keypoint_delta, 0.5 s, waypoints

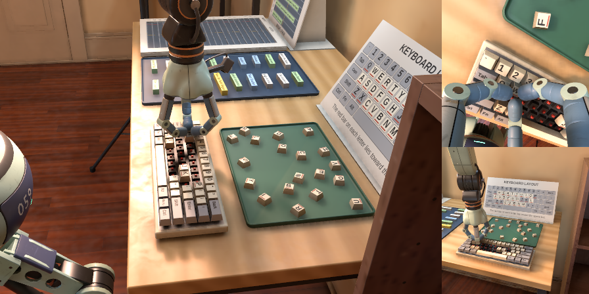R -54 442 718, 0 100 0, 14 -1 -99, 9, tips 0 -12 133, 11 6 133, -11 6 133. Base. Camera 480, 1 55 84, 100 -1 0

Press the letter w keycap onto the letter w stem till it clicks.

R500509500501500491499500509t500505499i494497498m506496498 B500500500
